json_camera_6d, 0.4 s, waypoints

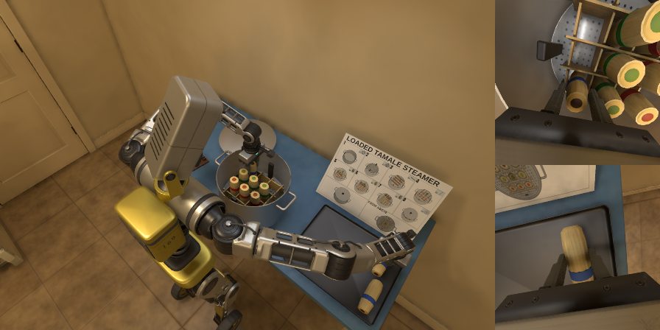R 520 354 1095, 15 50 86, 77 48 -41, 41. L 21 10 1247, 2 62 78, -66 60 -46, 43. Base. Camera 1109, -2 -64 -77
{"right": {"position": [0.520, 0.354, 1.095], "rotation": [0.617, -0.722, 0.314, 0.774, 0.482, -0.411], "gripper": 0.041}, "left": {"position": [0.021, 0.010, 1.247], "rotation": [0.752, 0.503, -0.426, -0.659, 0.598, -0.457], "gripper": 0.043}, "base": [0.000, 0.000, 0.000]}

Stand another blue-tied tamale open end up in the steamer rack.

{"right": {"position": [0.518, 0.334, 1.072], "rotation": [0.603, -0.730, 0.321, 0.785, 0.471, -0.403], "gripper": 0.037}, "left": {"position": [0.020, -0.007, 1.229], "rotation": [0.746, 0.504, -0.436, -0.666, 0.589, -0.458], "gripper": 0.043}, "base": [0.000, 0.000, 0.000]}
